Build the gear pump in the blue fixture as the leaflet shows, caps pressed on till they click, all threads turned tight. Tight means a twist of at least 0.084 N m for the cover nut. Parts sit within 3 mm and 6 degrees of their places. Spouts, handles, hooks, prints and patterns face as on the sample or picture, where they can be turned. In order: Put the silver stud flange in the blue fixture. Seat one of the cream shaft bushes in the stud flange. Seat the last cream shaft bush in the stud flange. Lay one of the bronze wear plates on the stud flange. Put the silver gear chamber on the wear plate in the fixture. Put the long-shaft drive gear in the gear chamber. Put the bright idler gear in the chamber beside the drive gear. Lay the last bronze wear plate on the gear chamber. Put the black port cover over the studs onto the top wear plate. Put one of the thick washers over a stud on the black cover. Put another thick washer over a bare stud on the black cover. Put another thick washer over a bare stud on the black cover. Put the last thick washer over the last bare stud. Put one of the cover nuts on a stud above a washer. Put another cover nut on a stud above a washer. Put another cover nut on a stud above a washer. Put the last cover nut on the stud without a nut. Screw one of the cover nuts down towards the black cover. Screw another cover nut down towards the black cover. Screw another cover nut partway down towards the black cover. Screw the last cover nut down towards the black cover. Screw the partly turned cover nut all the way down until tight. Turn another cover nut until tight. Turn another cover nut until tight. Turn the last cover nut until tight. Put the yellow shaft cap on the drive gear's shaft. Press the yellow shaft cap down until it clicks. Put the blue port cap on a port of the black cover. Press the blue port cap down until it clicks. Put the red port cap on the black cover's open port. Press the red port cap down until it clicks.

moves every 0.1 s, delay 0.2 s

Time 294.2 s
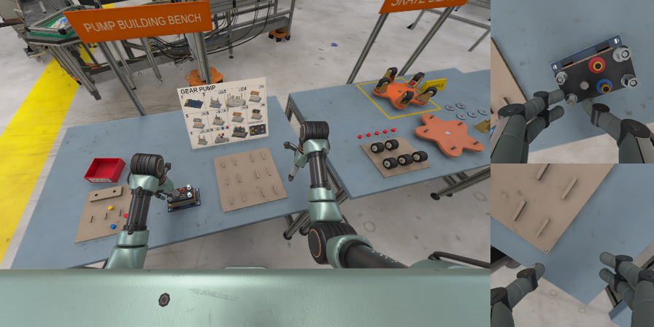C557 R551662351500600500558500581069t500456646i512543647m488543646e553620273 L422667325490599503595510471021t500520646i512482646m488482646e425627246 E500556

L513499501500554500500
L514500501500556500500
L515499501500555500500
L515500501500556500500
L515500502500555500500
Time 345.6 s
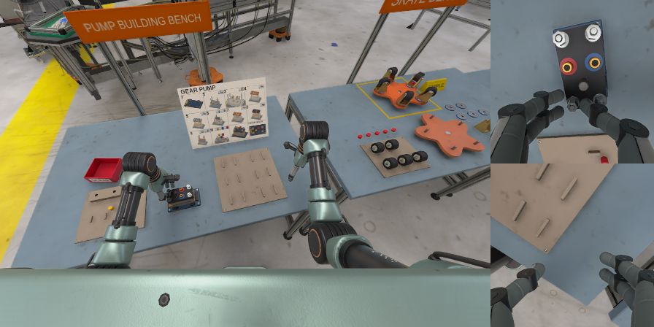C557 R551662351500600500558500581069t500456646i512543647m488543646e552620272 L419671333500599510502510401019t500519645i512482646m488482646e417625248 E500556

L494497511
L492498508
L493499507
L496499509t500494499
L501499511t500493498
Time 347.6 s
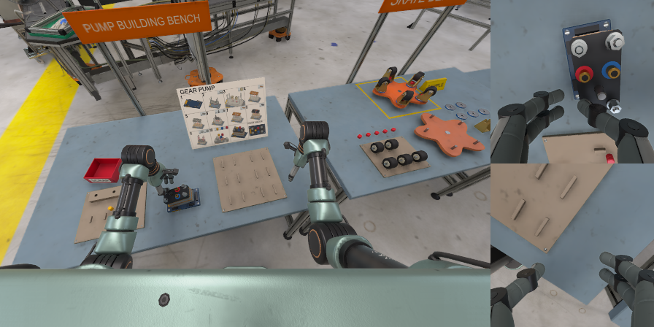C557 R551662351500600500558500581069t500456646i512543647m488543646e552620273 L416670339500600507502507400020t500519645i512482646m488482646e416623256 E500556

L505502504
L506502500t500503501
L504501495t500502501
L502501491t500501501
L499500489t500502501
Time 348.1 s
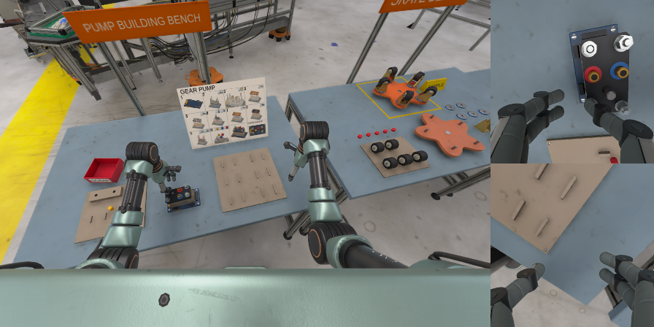C557 R551662351499600500558500581069t500456646i512543647m488543646e552620272 L420670340500600507503507400023t500522646i512482646m488482646e420624257 E500556

L497500488t500503501
L493500489
L489500491
L485500496
L485500502
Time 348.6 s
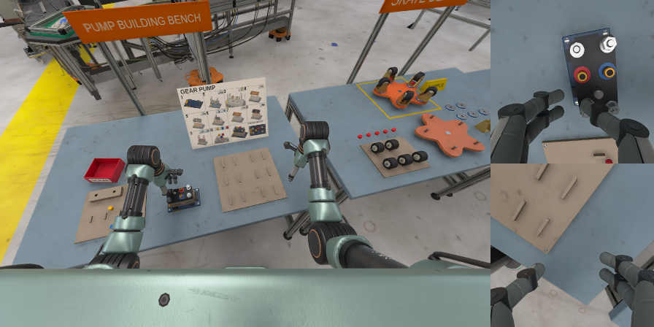C557 R551662351499600500558500581069t500456646i512543647m488543646e552620272 L420670337500600507502507400022t500521646i512482646m488482646e418624253 E500556

L490500507t500498499
L496499510t500496499
L502498509t500494498
L507498508t500493498
L512498505t500492498
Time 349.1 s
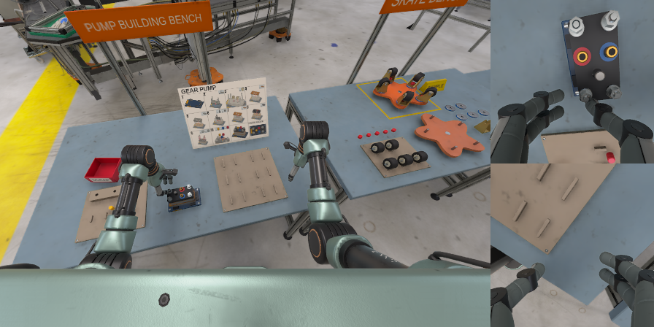C557 R552662351500600500558500581069t500456646i512543647m488543646e553620273 L416671339500600507502507400026t500525647i512482646m488482646e417623256 E500556

L515498503t500491497
L518499500t500490497
L518500497t500490497
L517501494t500490498
L514502492
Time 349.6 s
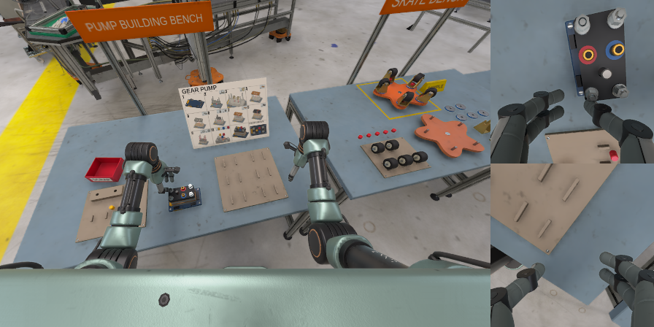C556 R552662351500600500558500581069t500456646i512543647m488543646e554620273 L418670340498600507501507400023t500522646i512482646m488482646e421624258 E500556

L510503493t500494499
L506504494t500497500
L507503490502499497500t500500501
L509502487504499498500t500502501
L510502488t500505502
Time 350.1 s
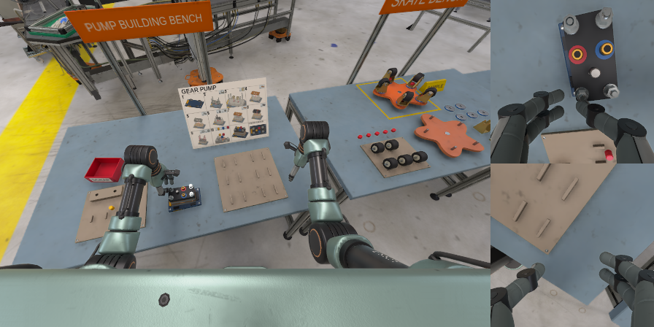C557 R552662351500600500558500581069t500456646i512543647m488543646e554620273 L417670336498600508501508400012t500512643i512482646m488482646e418624253 E500556

Lt500504501
Lt500503501
hold
Lt500502500
Lt500503500
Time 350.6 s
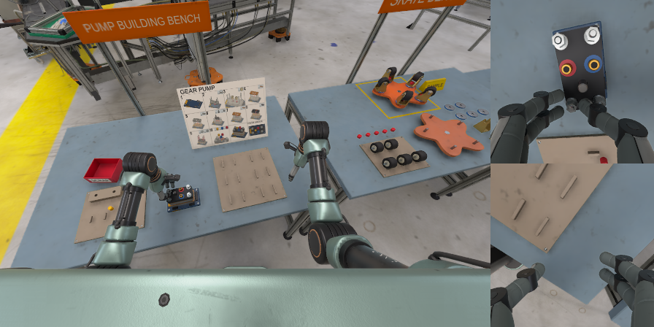C557 R551662351500600500558500581069t500456646i512543647m488543646e552620273 L419671333499599510502510401018t500517645i512482646m488482646e416625249 E500556

L499499498
L499499497
Lt500502501
Lt500502501
hold
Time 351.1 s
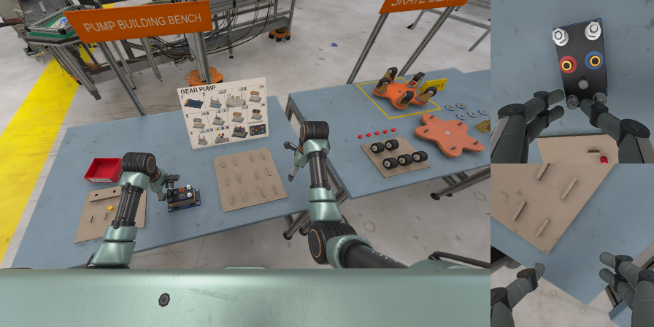C557 R551662351500600500558500581069t500456646i512543647m488543646e553620273 L418671333500599510502510401019t500519645i512482646m488482646e416624248 E500556

hold
L500499505499500500500t500502501
L499498511497500500500
L496497511
L493498508t500499499
L492499507t500496499
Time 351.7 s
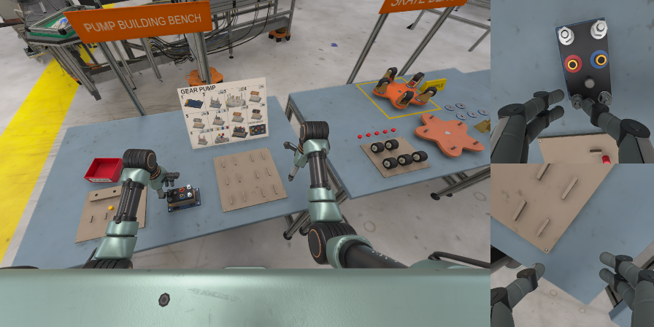C557 R551662351500600500558500581069t500456646i512543647m488543646e553620273 L418671336500600507502507400024t500523647i512482646m488482646e417624253 E500556

L495499509t500494498
L501498510t500493498
L507498509t500493498
L512498506t500493498
L515498502t500494498
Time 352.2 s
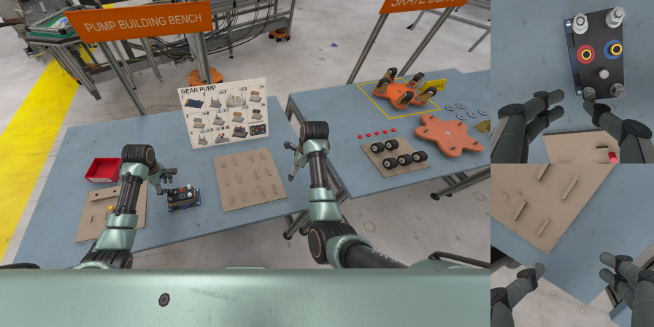C557 R552662351500600500558500581069t500456646i512543647m488543646e553620273 L416671340499600507502507400022t500521646i512482646m488482646e418623257 E500556

L516498497
L511499492
L504500489t500502501
L498500489t500503502
L493500491t500506502
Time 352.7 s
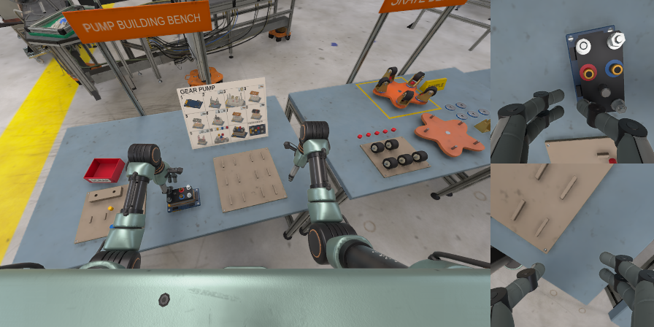C557 R551662351500600500558500581069t500456646i512543647m488543646e552620272 L420671338500600507502508400014t500513643i512482646m488482646e420624255 E500556

L489500492t500508503
L486500495t500511504
L485501498t500512504
L486501502t500514504
L489502505t500514504
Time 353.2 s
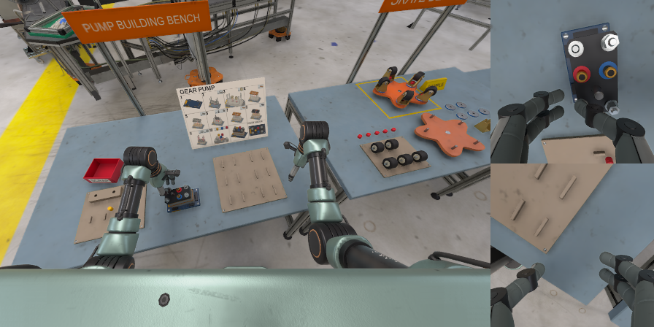C557 R551662351499600500558500581069t500456646i512543647m488543646e552620272 L417670337500600508502508400014t500513643i512482646m488482646e416624253 E500556

L496503507t500512503
L501503506t500509502
L505503503t500507502
L505502500t500505502
L505501495
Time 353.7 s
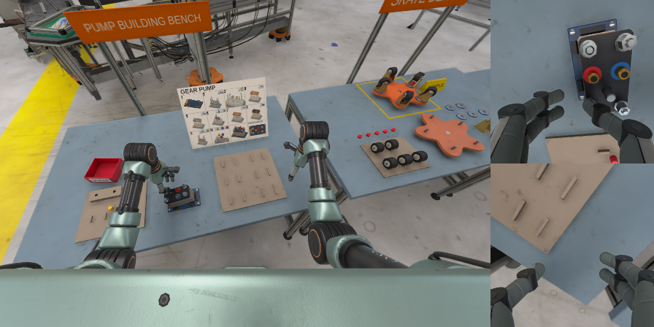C557 R551662351500600500558500581069t500456646i512543647m488543646e552620272 L418671341500600507502507400023t500523646i512482646m488482646e418623257 E500556

L502501491t500504501
L499500488t500504501
L496500487
L492500488
L489500491
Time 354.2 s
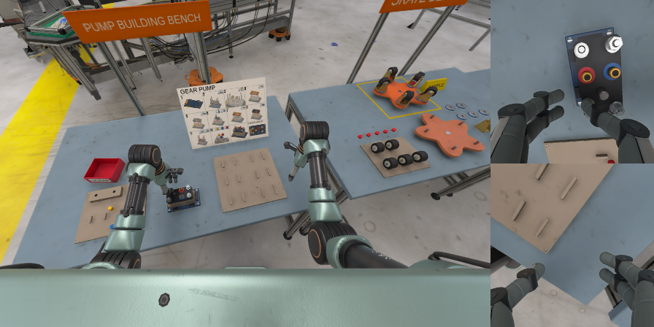C557 R551662351500600500558500581069t500456646i512543647m488543646e552620272 L421671337500600507502507400023t500522647i512482646m488482646e420624254 E500556

L492500491502500500500t500501500
L498501488503500500500t500498499
L501501490t500496499
L501500494t500497499
hold
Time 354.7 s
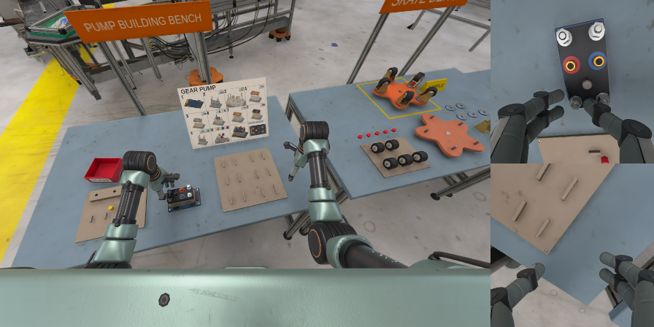C557 R552662351500600500558500581069t500456646i512543647m488543646e553620272 L419671333500599510502510401021t500520646i512482646m488482646e417625248 E500556

hold
L501495499
L503490499t500502501
L509486501501498500500
L518486504501496500500t500500501
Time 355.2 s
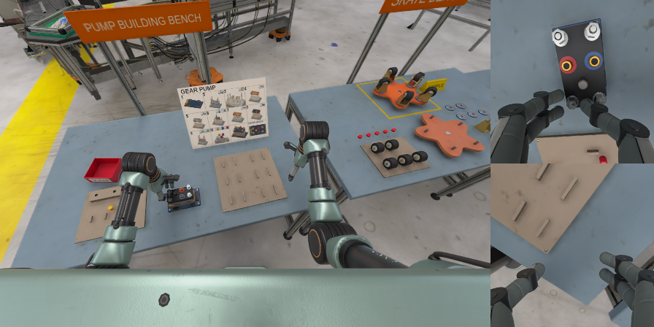C557 R552662351500600500558500581069t500456646i512543647m488543646e553620273 L419669333500600510502510400020t500520646i512482646m488482646e417624248 E500556

L531491507500492500500t500499500
L540497509500490500500
L542504509500490500500
L534508507500492500500
L519510503500495500500
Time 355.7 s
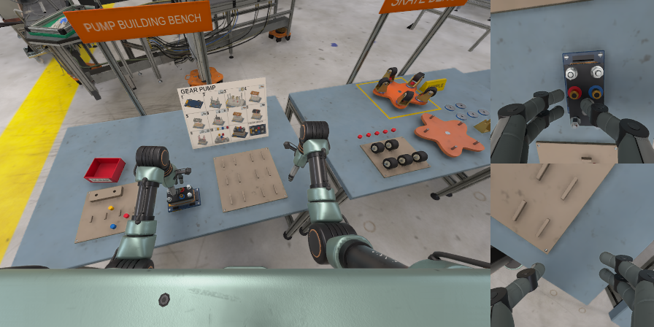C557 R551662351500600500558500581069t500456646i512543647m488543646e553620272 L434667337499599510515510402020t500519646i512482646m488482646e434627253 E500556

L508510501
L501507500
hold
hold
L500499498t500502500
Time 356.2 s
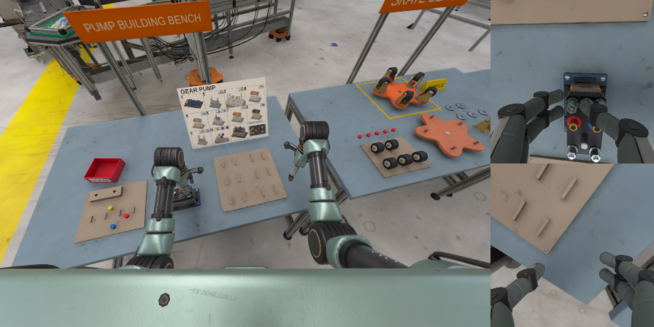C557 R551662351500600500558500581069t500456646i512543647m488543646e553620273 L439671338498599510519510402019t500518645i512482646m488482646e440627254 E500556

L500499499
L497498504499500500500
L494498509497500500500
L491498509
L490498506
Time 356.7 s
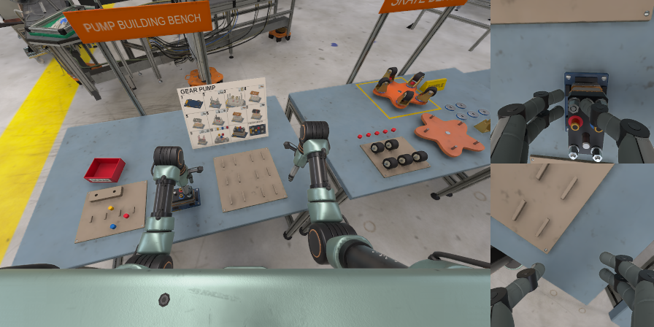C557 R551662351500600500558500581069t500456646i512543647m488543646e552620273 L438671340498600508519508402021t500520646i512482646m488482646e439626257 E500556

L491499506t500496499
L494499508t500494499
L499499510t500493498
L504498511t500492498
L510499508t500491498
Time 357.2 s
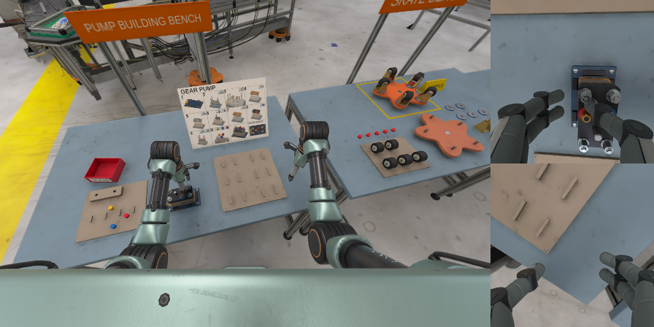C556 R552662351500600500558500581069t500456646i512543647m488543646e553620273 L434671343498600506519507402025t500524646i512482646m488482646e436625261 E500556

L515498506t500491498
L517498500
L513499494
L507500489t500503501
L500499488t500505501
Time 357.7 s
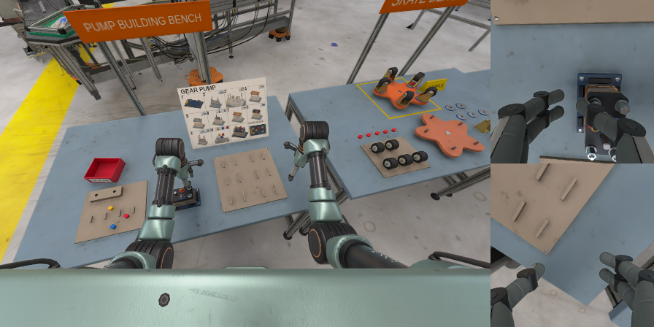C557 R551662351500600500558500581069t500456646i512543647m488543646e552620272 L439671344498600507519507402013t500512644i512482646m488482646e439625261 E500556

L495500489t500506502
L490500491t500508502
L486501493t500510503
L483502495t500513504
L482503498t500515505
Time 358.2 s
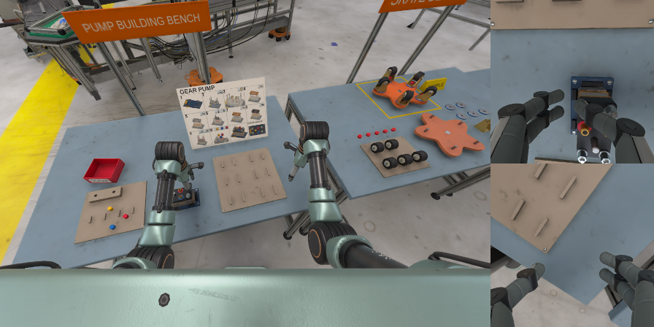C557 R551662350499600500558500581069t500456646i512543647m488543646e551620272 L438670342499600508520508402011t500511642i512482646m488482646e438626258 E500556

L483505501t500516505
L486506503499501501500t500516505
L490507504t500516505
L497506501t500517505
L507503498t500516504
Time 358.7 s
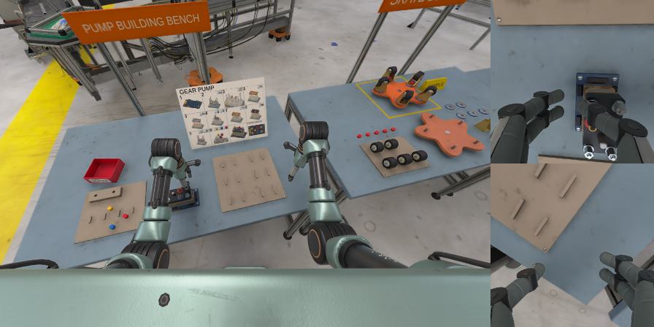C557 R551662350500600500558500581069t500456646i512543647m488543646e552620272 L435670345499600507520507402018t500517645i512482646m488482646e436624261 E500556

L512502494
L513502491t500514503
L510503487
L504504485t500515503
L495503486t500513503
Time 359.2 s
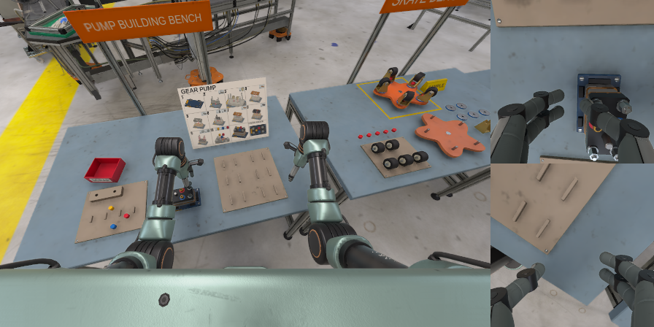C557 R551662350500600500558500581069t500456646i512543647m488543646e552620272 L439670344499600507519507402021t500520646i512482646m488482646e440625261 E500556

L489501490
L488500496t500494499
L489500500t500492499
L493500505t500490498
L496499508t500492498
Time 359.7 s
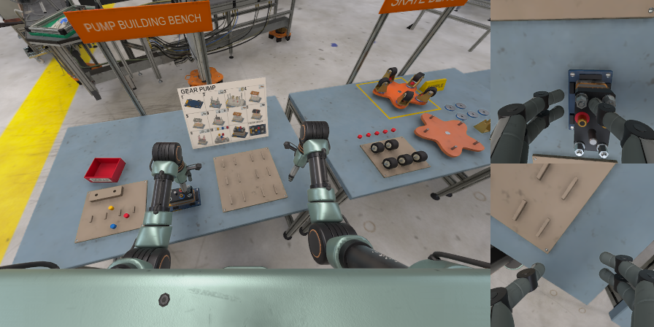C557 R552662351500600500558500581069t500456646i512543647m488543646e553620273 L436671341499600507519507402027t500527648i512482646m488482646e437626258 E500556

L500499509t500492497
L504499510t500490497
L509499509t500489497
L513499506
L516499503
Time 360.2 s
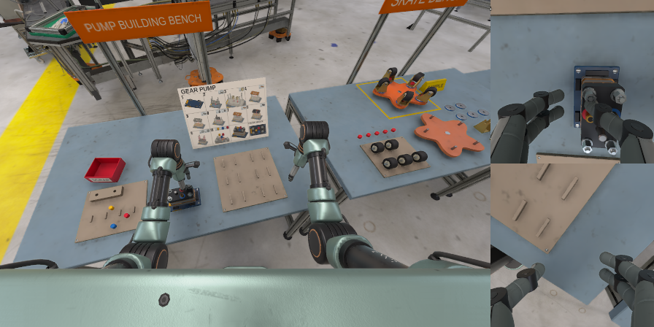C556 R552662351500600500558500581069t500456646i512543647m488543646e553620273 L436671345498600506518506402023t500522646i512482646m488482646e437625262 E500556

L516499498
L512498492
L504498488t500504501
L496499488t500505501
L491500489t500507502
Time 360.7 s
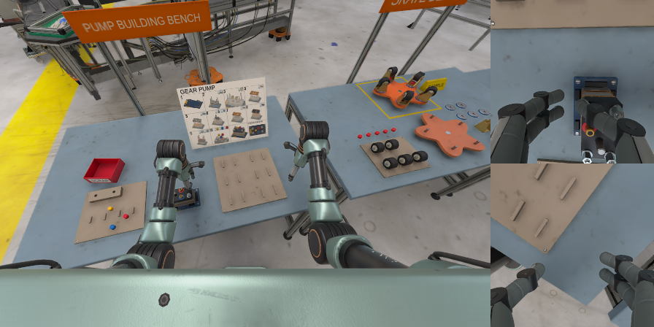C557 R551662350499600500558500581069t500456646i512543647m488543646e552620272 L439671343499600507519507402013t500512643i512482646m488482646e440625259 E500556

L492501487501500501500t500509503
L495503484502500502500t500511504
L496504485t500512504
L497500494502500500500
Lt500504501
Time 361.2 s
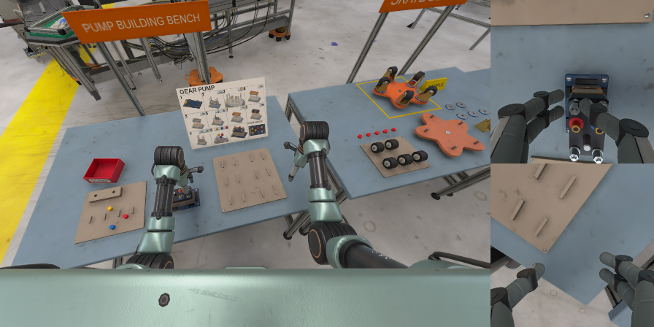C557 R551662351499600500558500581069t500456646i512543647m488543646e552620272 L438671338498599510519510402019t500518645i512482646m488482646e440627253 E500556

hold
L500501499499500500500
L499500504498500500500
L496499508496500499500t500504501
L493498508
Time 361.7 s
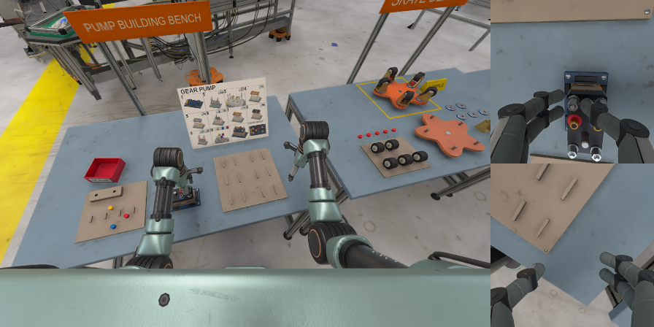C557 R551662351500600500558500581069t500456646i512543647m488543646e552620272 L438671339498600509519509402021t500520646i512482646m488482646e439627255 E500556

L490498506t500499500
L491499505
L494499507t500495499
L500499509t500494498
L504499510t500493498
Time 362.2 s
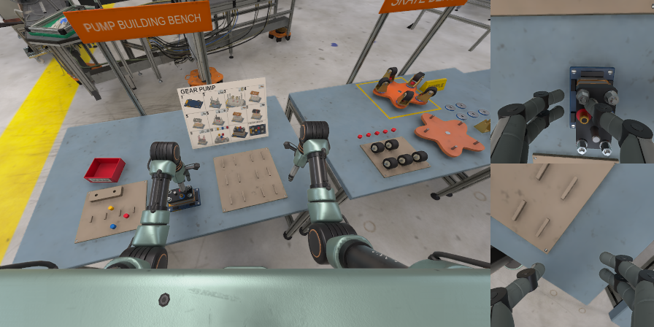C556 R551662351500600500558500581069t500456646i512543647m488543646e553620273 L434671342499600506519506402025t500525647i512482646m488482646e436625260 E500556

L509499509t500492498
L513499506501500500500t500492498
L516498502
L517499499t500490497
L515500496
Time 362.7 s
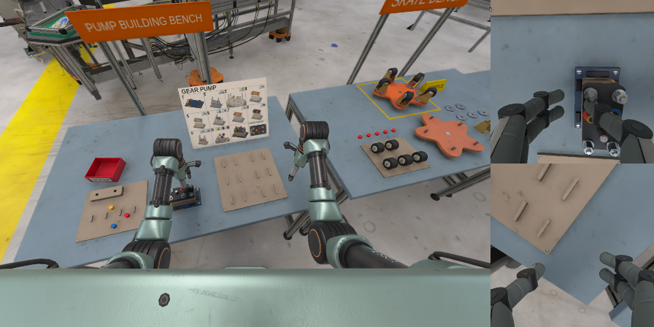C556 R552662351500600500558500581069t500456646i512543647m488543646e554620273 L437671344497600506518506402023t500522646i512482646m488482646e440625263 E500556

L511500494t500492498
L506500494t500494499
L502499494
L498499497t500499500
L495499501t500499500
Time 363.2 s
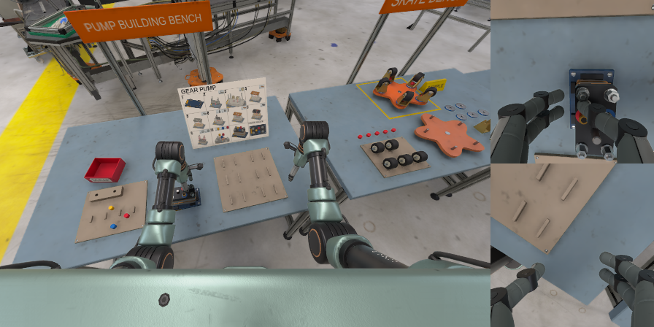C557 R552662351500600500558500581069t500456646i512543647m488543646e553620273 L437671341497600506518506402016t500516645i512482646m488482646e440626259 E500556

L495498506
L496499509t500497499
L500499510t500497499
L505499511
L510499509
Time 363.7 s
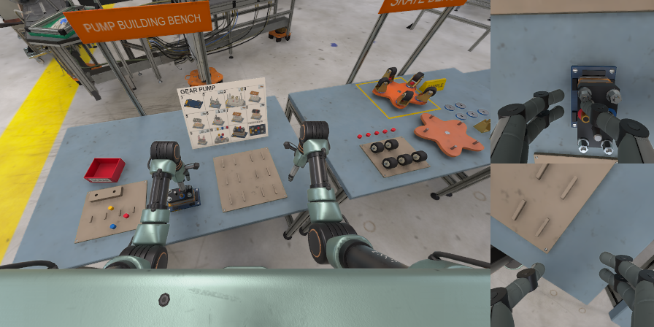C557 R552662351500600500558500581069t500456646i512543647m488543646e553620273 L434671343498600506519506402021t500520646i512482646m488482646e436625261 E500556

L515498504t500498499
L515498497t500501500
L512499492
L505500490t500505501
L500500489t500506502
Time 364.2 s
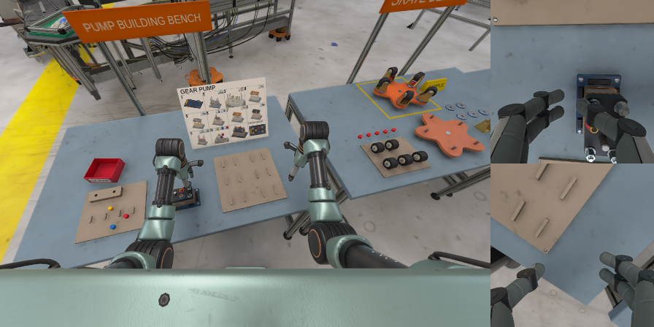C557 R551662351500600500558500581069t500456646i512543647m488543646e552620272 L439671344498600507519507402014t500513643i512482646m488482646e440625261 E500556

L495500489t500507502
L491501489t500509503
L486501492t500511503
L483502494t500513504
L482503497t500515505
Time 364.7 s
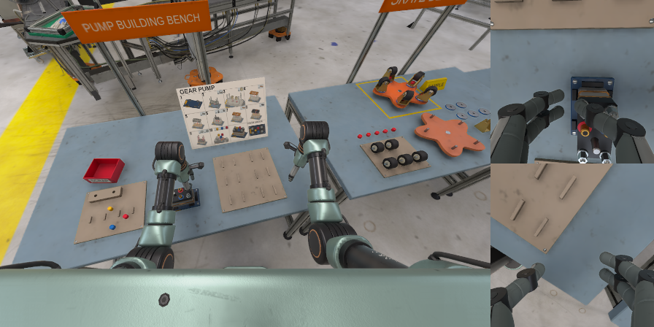C557 R551662350499600500558500581069t500456646i512543647m488543646e551620272 L438670342499600508519508402012t500511642i512482646m488482646e438625258 E500556

L483505500t500517505
L486506503t500517505
L490507503t500517505
L497506500t500518505
L507503497t500517504
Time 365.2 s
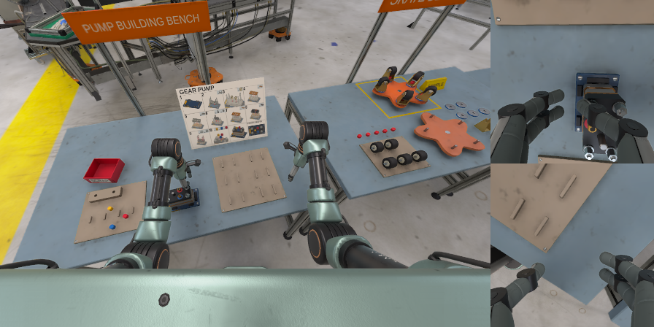C557 R551662350500600500558500581069t500456646i512543647m488543646e551620272 L435670345498600507520507402017t500516644i512482646m488482646e436624262 E500556

L512503493
L514503490
L511504487
L504504485
L495503486t500513503
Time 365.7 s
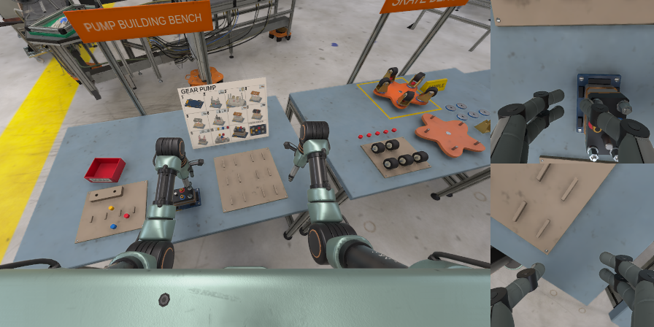C557 R551662350500600500558500581069t500456646i512543647m488543646e552620272 L439670344499600507519507402022t500521646i512482646m488482646e440625261 E500556

L491501489t500501500
L494502489502500500500t500494499
L500502487503500501500t500492499
L503502490t500494499
Lt500497500
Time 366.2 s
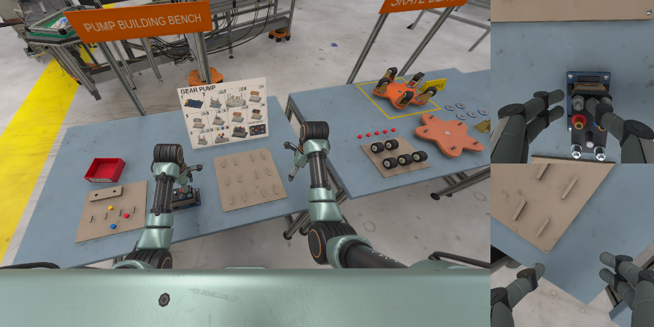C557 R552662351500600500558500581069t500456646i512543647m488543646e553620272 L438671339498600509519509402023t500522646i512482646m488482646e440626255 E500556

L501501497
hold
L501500498501497500500i500501500m500501500
L502500499501478500500
L504499499500457499500
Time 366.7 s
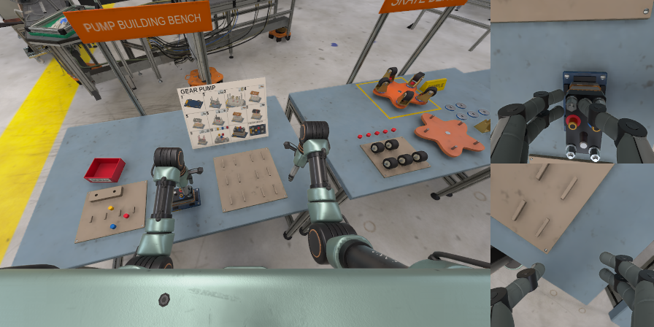C557 R551662351500600500558500581069t500456646i512543647m488543646e553620272 L438672338497599510523510403017t500516645i512482646m488483646e440627253 E500556

L504499500500446499500t500503501
L502499502500443500500
L500499502501443501500t500503500
L499499502501443501500t500501500
L499498502500444500500
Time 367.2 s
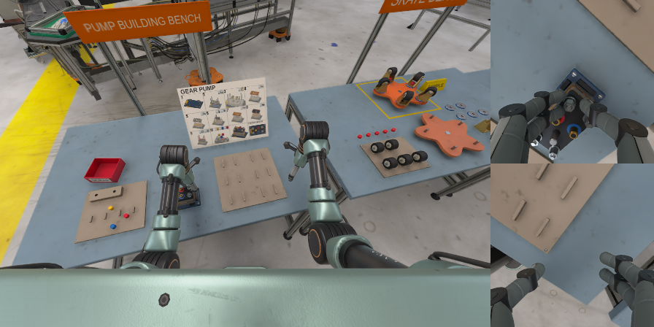C557 R551662351500600500558500581069t500456646i512543647m488543646e552620272 L439672338491599504592510462019t500520646i512483646m488483646e444626257 E500556

L498498501500446500500t500499499
L498499500500462500500
L499500499501480500500t500499500
hold
L500499499500498500500
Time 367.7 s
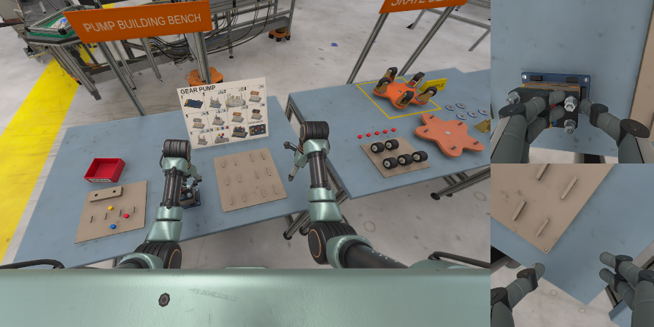C557 R551662351500600500558500581069t500456646i512543647m488543646e553620272 L439671339490599498596510527018t500519645i512483646m488483646e444625261 E500556

hold
hold
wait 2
L501499499
hold
L502499500
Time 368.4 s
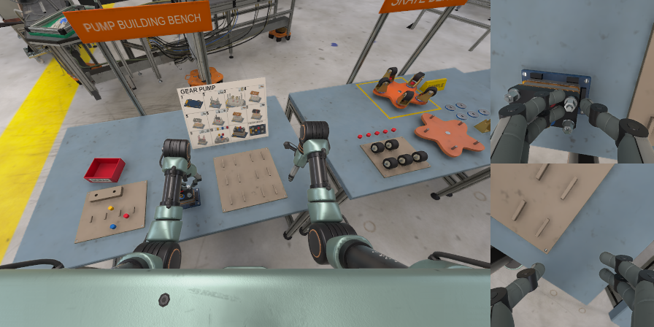C557 R551662351500600500558500581069t500456646i512543647m488543646e552620272 L439671339490599497596510527018t500518646i512483646m488483646e444624261 E500556

hold
L500499499
hold
L498499499500499500500t500498499i500501500m500501500
L497500499500497500500t500492497i500505498m500505498
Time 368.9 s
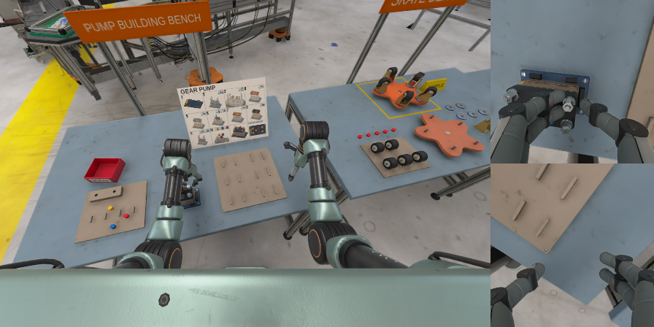C557 R551662351500600500558500581069t500456646i512543647m488543646e552620272 L439671339490599497596510527018t500518646i512483646m488483646e444624262 E500556

L496500500500496500500t500497500i500503500m500503500
Lt500497501i500504501m500504501
Lt500498501
Lt500496500i500504500m500504500
Lt500495500i500506500m500506500
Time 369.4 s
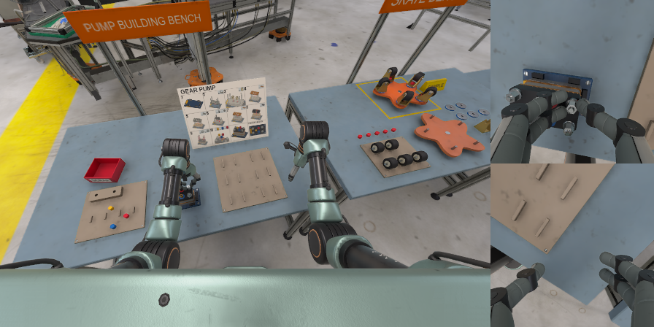C557 R551662351500600500558500581069t500456646i512543647m488543646e553620272 L438672339490599497595510531009t500513645i512487647m488487647e443624262 E500556

Lt500501500i500506500m500501500
Li500505500
Lt500495498i500503499m500505498
Lt500486494i500508496m500512495
Lt500482492i500510494m500516493
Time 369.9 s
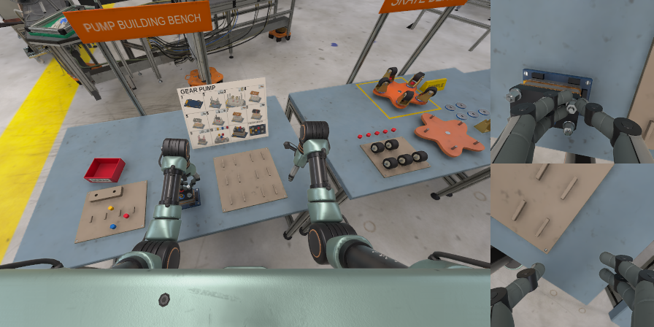C557 R551662351500600500558500581069t500456646i512543647m488543646e553620272 L438672339490599497595510531005t500513645i512494647m488488647e443624262 E500556

L501499498500509500500
L501498498501525500500
L501498497501537500500m500516493
L501499497500541500500t500484492i500505498m500518492
L501499497500542500500t500481490i500506497m500520491
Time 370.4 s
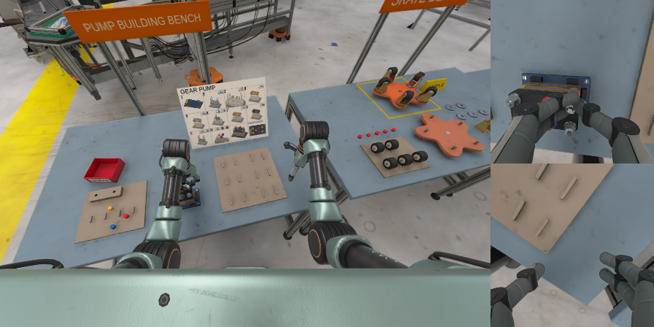C557 R551662351500600500558500581069t500456646i512543647m488543646e552620272 L438672339490600499599510509000t500509645i512500643m488489647e444625260 E500556

L501498497500542500500t500480489i500507496m500521490
L500498497500542500500
L500499497500543500500
L499498497500542500500
L499498497500543500500
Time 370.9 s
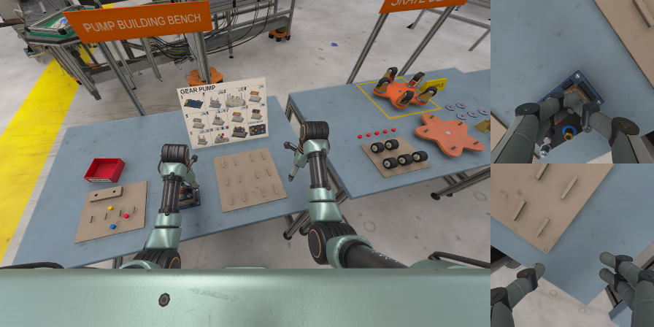C557 R551662351500600500558500581069t500456646i512543647m488543646e552620272 L439672338493600507575510434000t500509644i512502642m488488647e444626256 E500556

L499498497500543500500
L499498497500542500500
L498498497501542500500
L498498497501542500500
L498498497500543500500
